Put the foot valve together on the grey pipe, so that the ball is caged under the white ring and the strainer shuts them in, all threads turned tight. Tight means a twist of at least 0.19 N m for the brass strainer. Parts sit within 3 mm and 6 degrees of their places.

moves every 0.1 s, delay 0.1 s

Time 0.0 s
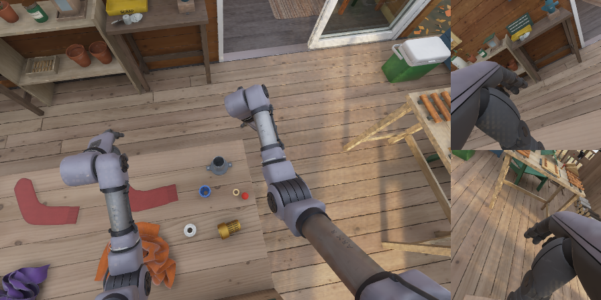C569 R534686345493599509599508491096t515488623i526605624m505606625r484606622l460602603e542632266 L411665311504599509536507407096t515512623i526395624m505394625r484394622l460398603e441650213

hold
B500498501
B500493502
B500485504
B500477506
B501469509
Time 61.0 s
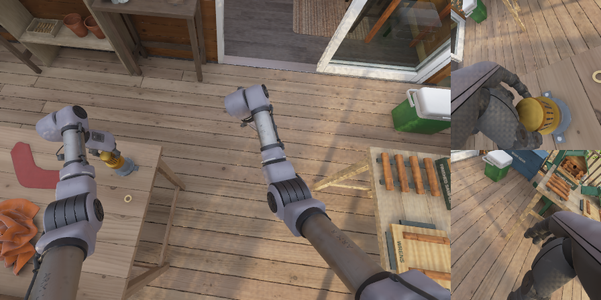C569 R533686348493599509599508491096t515488623i526605624m505606625r484606622l460602603e540633268 L382691319471595488412468465032t514486624i523423626m505455563r488457556l472461551e415624252

L496500502501438500500t501505500i501495500m500501502r500501502l500500501
L496500500501439500500m500501505r500501505l500501504
L496500499501439500500t500502500m500502507r500503506l500501504
L496501498500439500500i500499500m500501507r500502506l500501505
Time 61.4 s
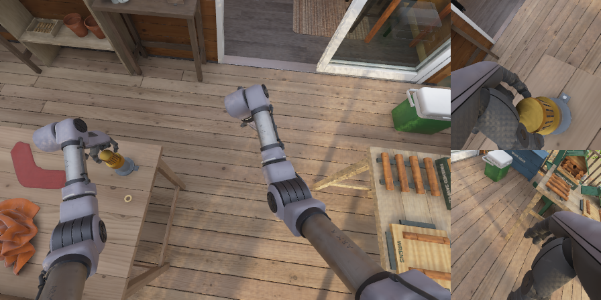C569 R533686348493599509599508491096t515488623i526605624m505606625r484606622l460602603e540632268 L381691319491595470472469409038t515490624i524418626m505456566r488458559l473461553e416633241

L496501498500439500500t500499500m500500506r500501505l500501505
L497500498500439500500r500500504
L498500497500439500500
L499500496500438500500m500500501
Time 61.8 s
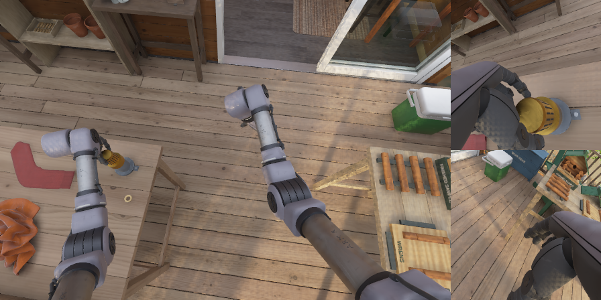C569 R533686348493599509599508491096t515488623i526605624m505606625r484606622l460602603e540633268 L380691318517595474552469420037t515489624i524418626m505457573r489460565l473462559e420637238

L499500495500439501500
L500501495499439501500
L501501495499438500500i500502500
L503500496500438500500t500496500i499505500
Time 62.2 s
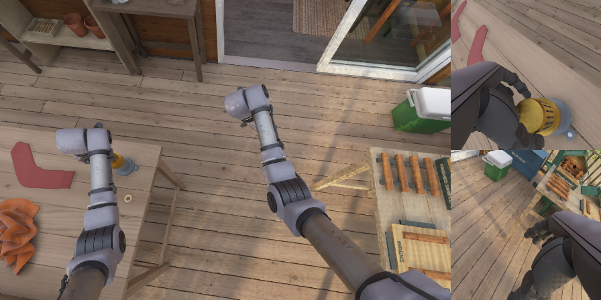C569 R533687348493599509599508491096t515488623i526605624m505606625r484606622l460602603e540633268 L381691317531595497595469489037t515489624i524418626m505457574r489460566l473462559e425637242

L503500497499443500500t500492500i499509500
L502500498499464500500t500490500i499510500
L500499500499490500500t501501500i500501500
L499500501499523500500t502496499i500505499m500500499r500500499
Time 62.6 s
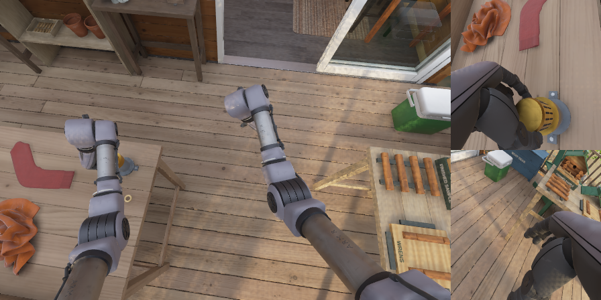C569 R533686348493599509599508491096t515488623i526605624m505606625r484606622l460602603e540633268 L381691317526595516582469548030t513485625i523424626m505457574r489460566l473462559e427633247

L498500503500547500500t502488498i499511497m500500497r500500497l500500498
L498500503500558500500t501483498i499516497
L498500504500561500500i499515497m500500497r500500497l500500497
L499500504500562500500t500482497i498517496m500500497r500500497
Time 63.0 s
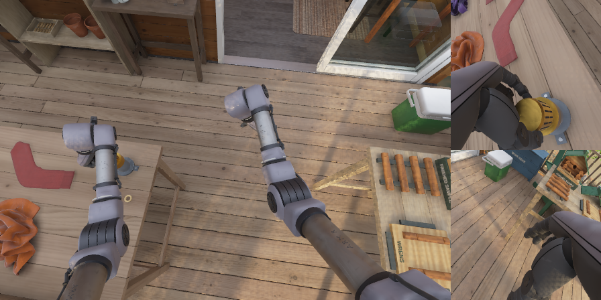C569 R533686348493599509599508491096t515488623i526605624m505606625r484606622l460602603e540633268 L381691317531595500595469500029t515485624i523425625m505457571r489460563l473462558e426636242

L500500504500561499500m500500497l500500498
L500500504500562499500m500500497r500500497l500500498
L501500504500561499500m500500497r500499497l500500498
L502500503500562500500
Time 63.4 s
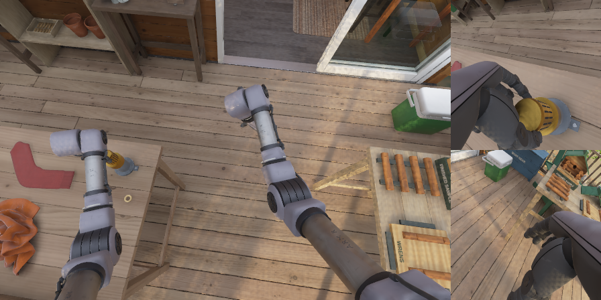C569 R533686348493599509599508491096t515488623i526605624m505606625r484606622l460602603e540633268 L381691318516595474552469420028t514484624i523426625m505457567r489460559l473462555e420637238

L502500502500562500500t502482497m500500497r500499498l500499498
L503500501500561499500
L503500501499560499500
L503500500499562499500m500499498r500499499l500499499
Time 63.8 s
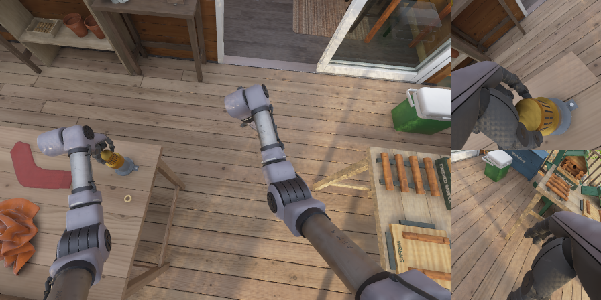C569 R533687348493599509599508491096t515488623i526605624m505606625r484606622l460602603e540633268 L381691319490595471472469409028t515484624i523426625m505457564r488459557l473462553e415632243

L503500499499562500500
L503499498500562500500
L503499497499561500500t500482497i499517497m500499500r500499499l500499499
L502500497499562500500
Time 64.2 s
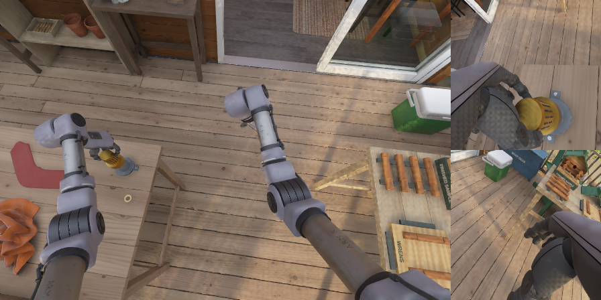C569 R533687348493599509599508491096t515488623i526605624m505606625r484606622l460602603e540633268 L382691319472595486417469454029t515484624i523425625m505456563r488458556l472461552e415625250

L501500497499558500500t500487498i499513498
L501499498499538500500t501496499i500505499
L501499500499512500500t501501500i500501500m500501500r500501501l500501501
L500500502499479501500t500501500i500500499
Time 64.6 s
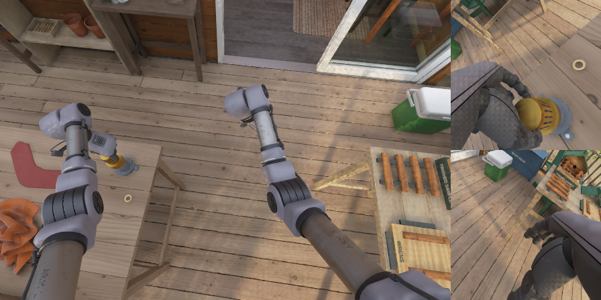C569 R533687348493599509599508491096t515488623i526605624m505606625r484606622l460602603e540633268 L383691318471595508408469525030t515484624i523424625m505455563r488457555l472460551e417616261

L499500504500455501500t500501500
L498500503500442500500t500501500i500499500
L496500503500440500500t500503500i500498500
L496500503500440500500t500504500i500496500
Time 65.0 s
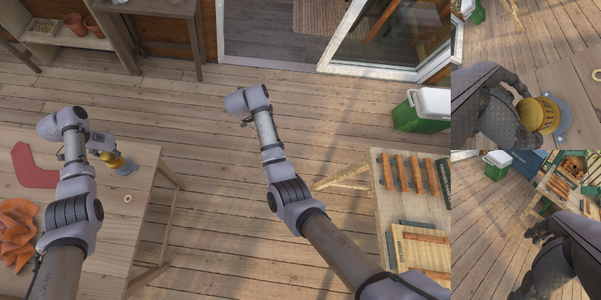C569 R533686348493599509599508491096t515488623i526605624m505606625r484606622l460602603e540633268 L382691319471595489411469466033t515487624i523422625m505456563r488458556l472461552e415624252

L496500502501441500500i500497500
L496501500501440500500t500501500m500500503r500501502l500500502
L496501499501442500500m500500506r500501505l500501504
L497500499500442500500r500501505l500501505
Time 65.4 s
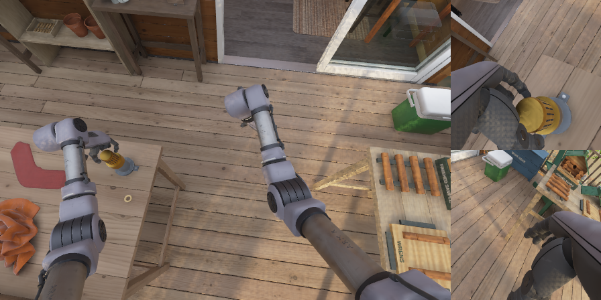C569 R532687348493599509599508491096t515488623i526605624m505606625r484606622l460602603e540633268 L381691319489595471467469411037t515490624i524419625m505456564r488459557l473461553e415633242

L497500498500441500500i500499500m500500506r500501506l500501504
L497500498500440500500m500500505r500501505l500501503
L497501496500441500500t501498500i500502500m500501505l500500503
L498500496500442500500t500495500i499506500r500500502l500500502
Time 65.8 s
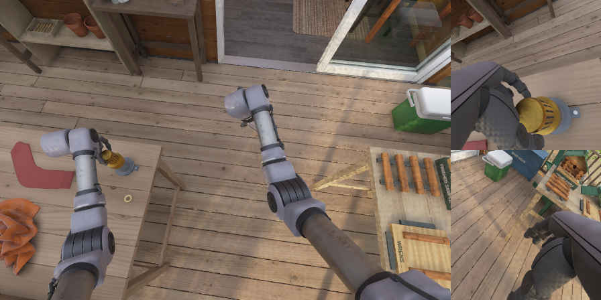C569 R533687348493599509599508491096t515488623i526605624m505606625r484606622l460602603e540633268 L380691318515595472545469416037t515489624i524418625m505456572r489460565l473462558e420637238

L499501496500445500500t500492500i499509500
L500501498500465501500t500490500i499510500
L500500500500487501500t501498500i500501500
Lt502492499i499507499m500500498r500500498l500500498
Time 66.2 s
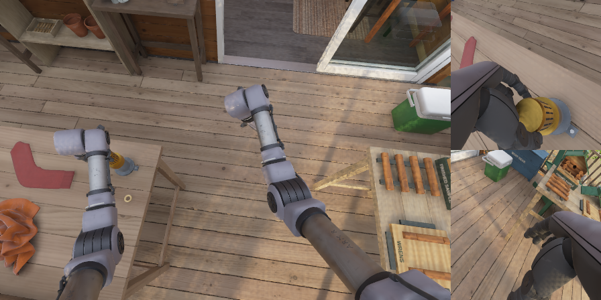C569 R533686348493599509599508491096t515488623i526605624m505606625r484606622l460602603e540632268 L380691317527595487586470458030t514486624i523425625m505457574r489460566l473462560e424638239

Lt503485498i499513497m500500497r500500497
Lt503484498i499514497m500500497l500500497
Lt503481497i499517496m500500497r500500497
L500500500500502500500t503480496i499518496m500500497r500500497l500500498
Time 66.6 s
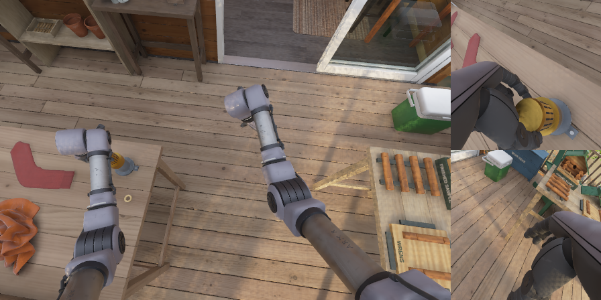C569 R533686348493599509599508491096t515488623i526605624m505606625r484606622l460602603e540633268 L381691317527595487586470458029t514485624i523425625m505457571r489460563l473462557e424638239

L500500501500511500500t503479496i499519496m500500497l500500498
L500500502500521499500m500500497r500500497l500500498
L500500502499525499500m500500497l500500498
L500500502499526500500
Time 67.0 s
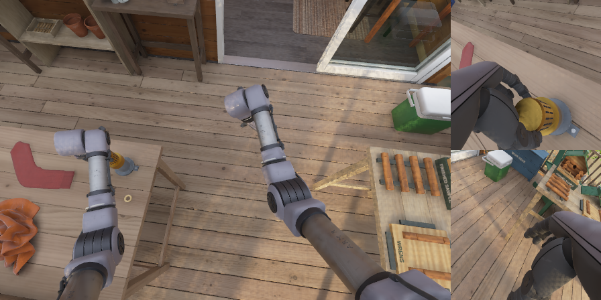C569 R532686348493599509599508491096t515488623i526605624m505606625r484606622l460602603e540632268 L381691318524595482576470442028t514484624i523426625m505457567r489460559l473462555e422638238

L500500502500527500500m500500497r500499498l500499498
L500500502500527499500
L501500502500527499500
L501500502499527500500m500499499r500499499l500499498
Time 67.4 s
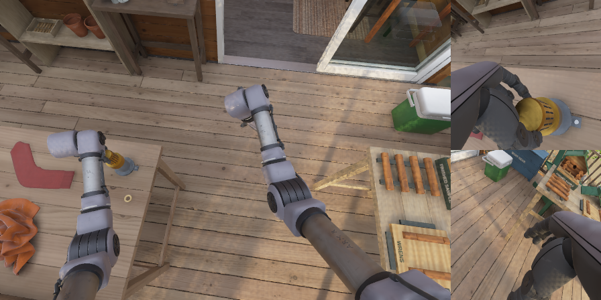C569 R533687348493599509599508491096t515488623i526605624m505606625r484606622l460602603e540633268 L380691318515595474549470418028t514484624i523426625m505457564r488459557l473461553e419637237

L501500502499527500500
L501500502499527499500
L501500501500527499500m500499499r500499499l500499500
L502500501500526500500
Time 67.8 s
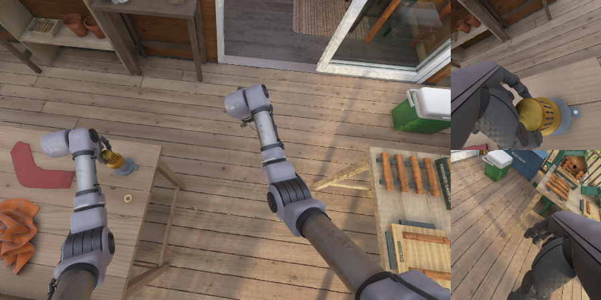C569 R533686348493599509599508491096t515488623i526605624m505606625r484606622l460602603e540633268 L381691319504595470514469406029t515484624i523426625m505456563r488458556l472461551e417635239

L502500501499527500500
L502500501499527500500
L502500501499526500500
L502500500499527500500
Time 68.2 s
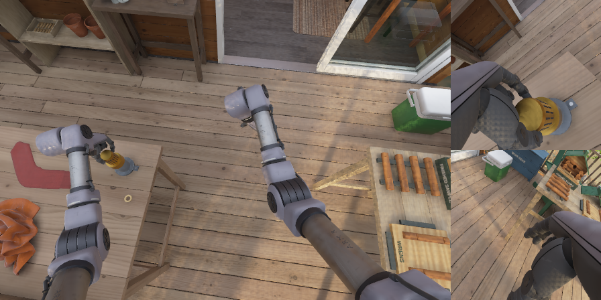C569 R533686348493599509599508491096t515488623i526605624m505606625r484606622l460602603e540633268 L381691319492595471477470407029t515484624i523426625m505455562r488457556l472460551e415633242

L502500500499527500500
L502500500499527500500
L502500500499527500500
L502500500499527500500
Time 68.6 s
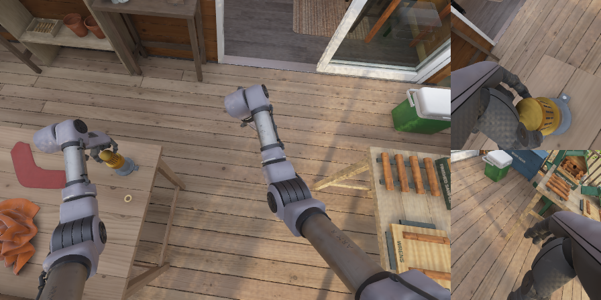C569 R533686348493599509599508491096t515488623i526605624m505606625r484606622l460602603e540633268 L381691319482595475444470423029t515484624i523426625m505455562r488457556l472460551e414629246

L502500499500527500500
L502500499500527501500
L502500498499527501500t499479496
L502500498499526500500
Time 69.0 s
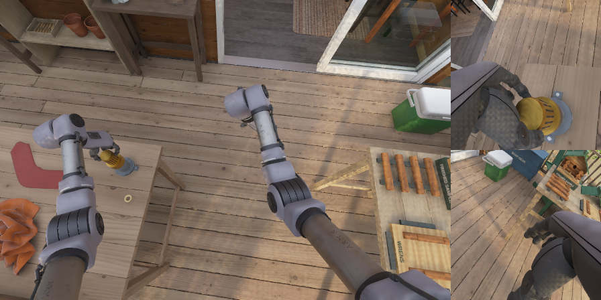C569 R533686348493599509599508491096t515488623i526605624m505606625r484606622l460602603e540633268 L382691319474595485419470449029t518484624i523426625m505455562r488457556l472460551e414625251

L499500501500493500500
hold
hold
hold
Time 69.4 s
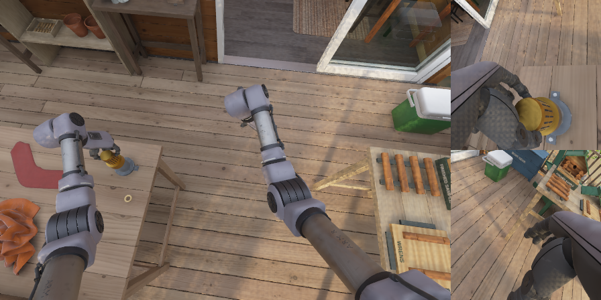C569 R533687347493599509599508491096t515488623i526605624m505606625r484606622l460602603e540633268 L382691319475595484420470448028t512484624i523426625m505455562r488457556l472460551e414625250

hold
L500500501500504501500
L500500501500509501500
L500500501500512501500
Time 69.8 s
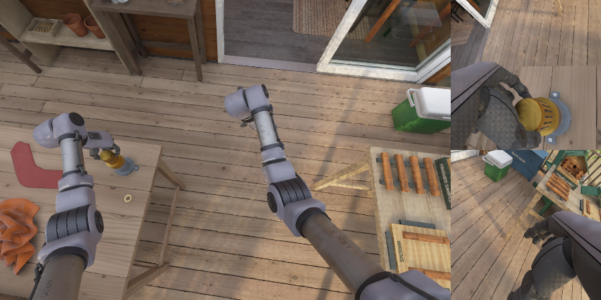C569 R533687348493599509599508491096t515488623i526605624m505606625r484606622l460602603e540633268 L382691319474596485418470451028t513484624i523426625m505455562r488457556l472460551e414625251

L500500501500511501500
L500500501500507501500
hold
L500500500
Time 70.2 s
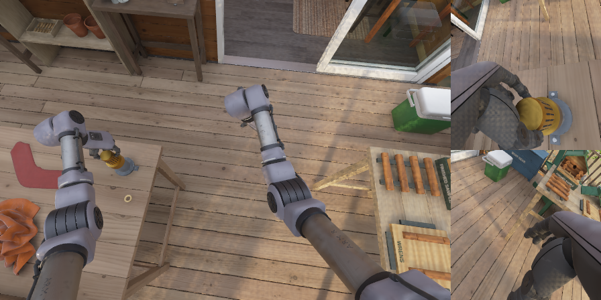C569 R533687348493599509599508491096t515488623i526605624m505606625r484606622l460602603e540633268 L382691319473596489413471461029t516484624i523426625m505455562r488457556l472460551e414624252

hold
hold
L500500500499506501500
L500500500499509501500
L500500500499508501500
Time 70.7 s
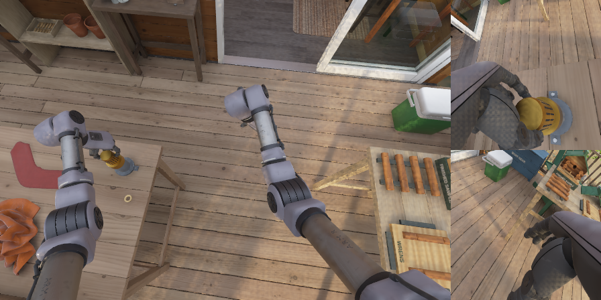C569 R533686348493599509599508491096t515488623i526605624m505606625r484606622l460602603e540633268 L382691319472595490411470465029t517484624i523426625m505455562r488457556l472460551e414623253

Lt497479496
L500500499
hold
hold
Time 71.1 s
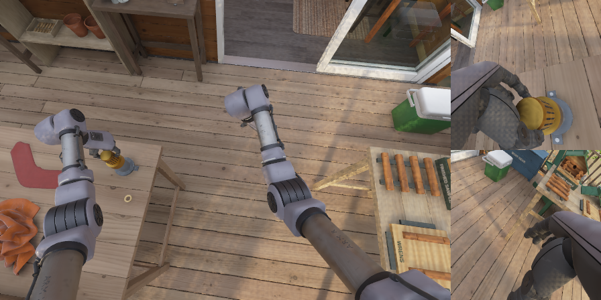C569 R533686348493599509599508491096t515488623i526605624m505606625r484606622l460602603e540633268 L382691319472595491410470468029t517484624i523426625m505455562r488457556l472460551e415622253

hold
Lt496479496
L500500499
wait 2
Lt498490499i499510499
